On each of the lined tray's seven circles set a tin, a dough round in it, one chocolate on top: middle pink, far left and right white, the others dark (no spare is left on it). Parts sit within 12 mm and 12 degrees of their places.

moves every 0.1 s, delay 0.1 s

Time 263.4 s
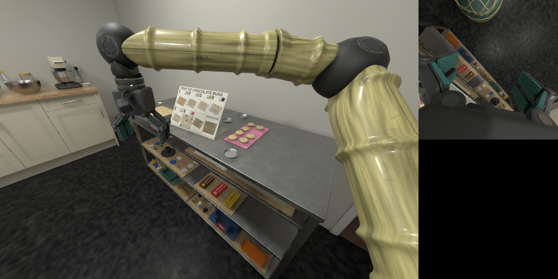C532 R454556341500600500401500513112e573508331 E508531

hold
R500499500
R500496500e500497500
R500493500e500493500
R500489500e500489500
R500487500e500486500
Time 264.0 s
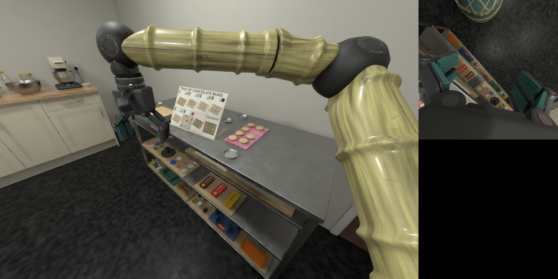C532 R454555341500600500401500513112e573508331 E508531

R500483500e500483500
R499480499e500481500
R499477500e499479500
R500475500e500477499
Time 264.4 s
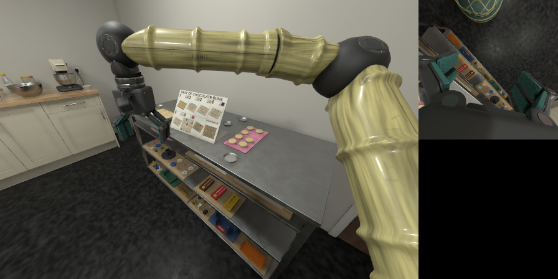C532 R454555341500600500401500513112e573508331 E508531

R500475500e500477499
R500478500e500479500
R500479500e500479500
R500480500e500479500
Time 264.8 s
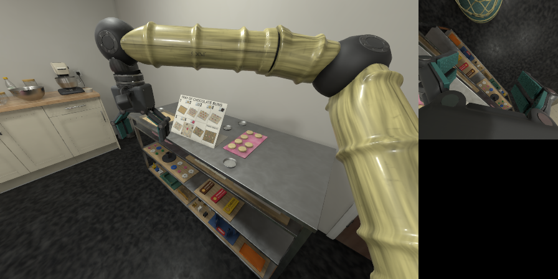C532 R454554341500600500401500513112e573507331 E508531

R500479499e500479500
R500479499e500479500
R500479500e500479500
R500479500e500479500
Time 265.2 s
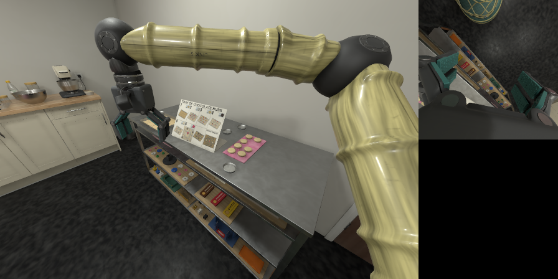C532 R454554341500600500401500513112e573507331 E508531

R500479500e500480500
R500479500e500480500
R500480500e500480500
R500481500e500480500
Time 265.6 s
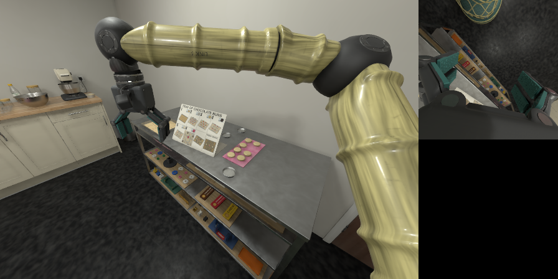C532 R454553341500600500401500513112e573507331 E508531

R499481500e500480500
R499480500e500480500
R500480499e500480500
R500480499e500480500
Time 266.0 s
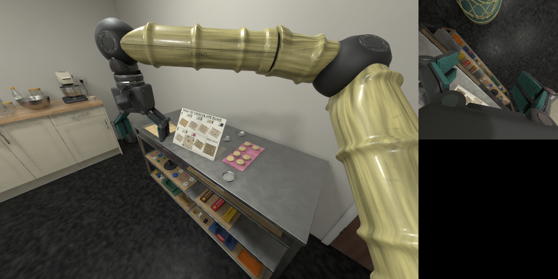C532 R454554341500600500401500513112e573507331 E508531

R500481500e500481501
R500479500e500480500
R500479500e500479500
R500478500e500479500
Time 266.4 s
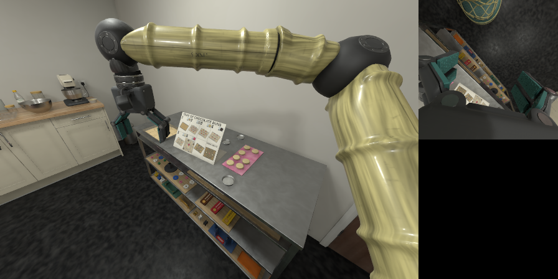C532 R454554341500600500401500513112e573507331 E508531

R500479500e500479500
R500479500e500479500
R500481500e500480500
R499480500e500480500
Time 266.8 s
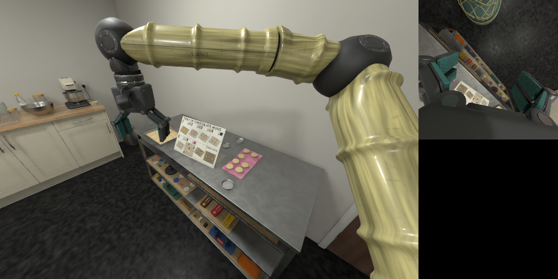C532 R454554341500600500401500513112e573507331 E508531

R499479500e500479500
R500479499e500479500
R500479499e500480500
R500480500e500480500
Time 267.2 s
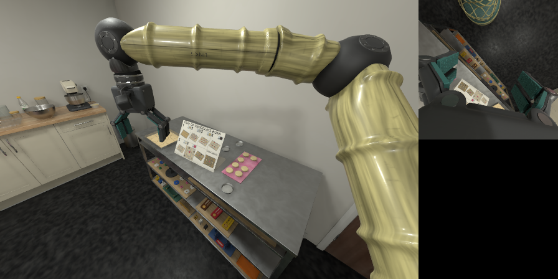C532 R454554341500600500401500513112e573507331 E508531

R500480500e500480500
R500480500e500480500
R500480500e500480500
R500481500e500480500
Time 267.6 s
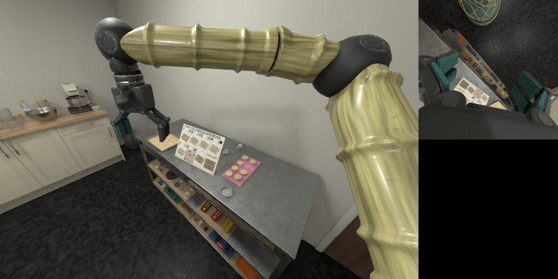C532 R454554341500600500401500513112e573507331 E508531

R500480500e500480500
R500481500e500481500
R499483500e500482501
R499487499e500483502
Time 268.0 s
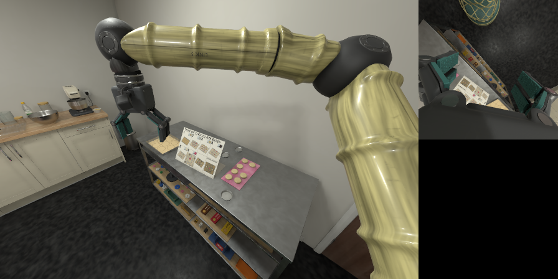C532 R454554341500600500401500513112e573507331 E508531

R500490500e500487501
R500494500e501493500
R500497500
hold
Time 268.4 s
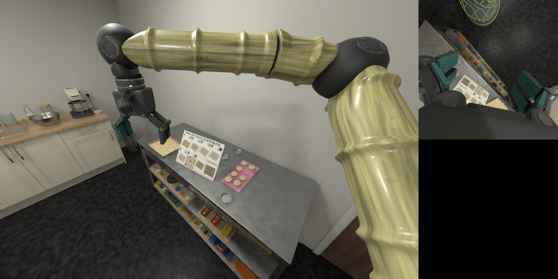C532 R454556341500600500401500513112e573508331 E508531

hold
hold
B501500502
B504500508
B508500517
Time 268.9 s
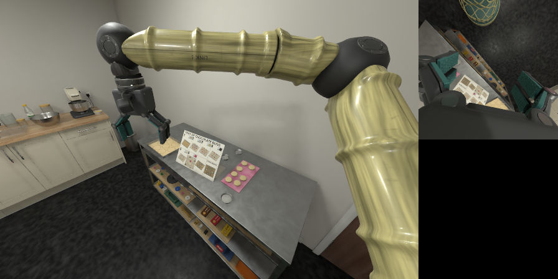C532 R454555341500600500401500513112e573508332 E508531

B513500527
B518501537
R498500501 B522501546
B526501552
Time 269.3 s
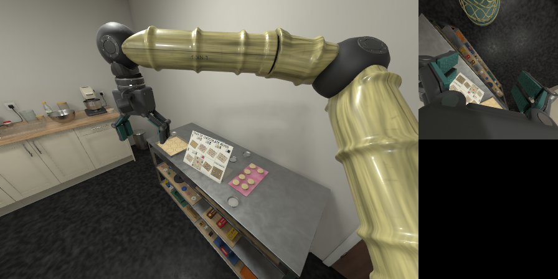C532 R454555341500600500401500513112e573508332 E508531

B530502559
R499500500 B533502567
B535502570
B537503574
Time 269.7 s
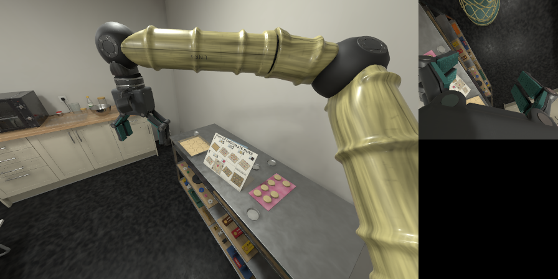C532 R454555341500600500401500513112e572508331 E508531

B538503578
B539503580
B540503580
B540503579
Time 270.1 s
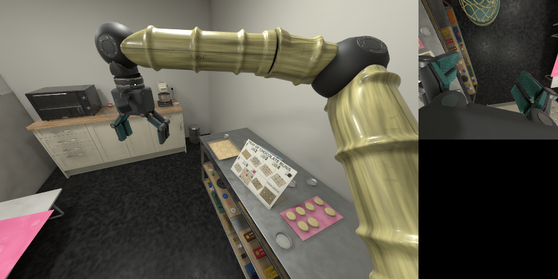C532 R454555341500600500401500513112e572508331 E508531

B539503578
B536503573
B534503569
B532502564
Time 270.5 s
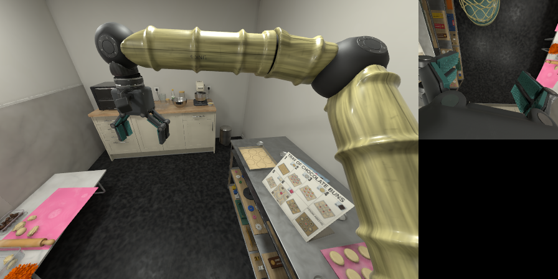C532 R454556341500600500401500513112e573508331 E508531

B529502556
B525502550
B521501542
B516501533
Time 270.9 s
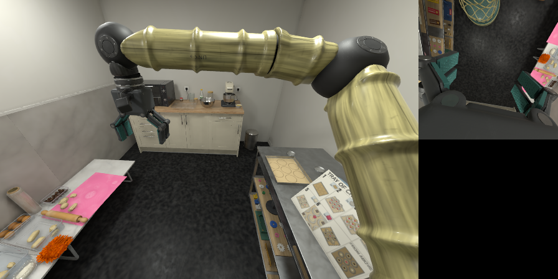C532 R454555341500600500401500513112e572508331 E508531

R501499498 B512501526
B508501516
R502500500 B503501507
B503501502
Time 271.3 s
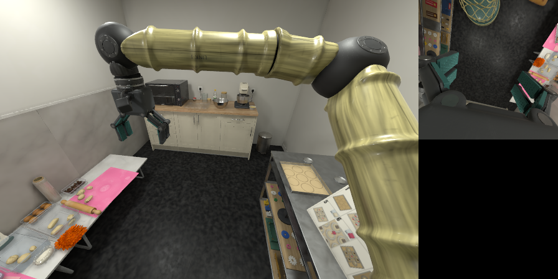C532 R454556341500600500401501513112e573508331 E508531

B508501501
B513501500
B518501499
B524501498
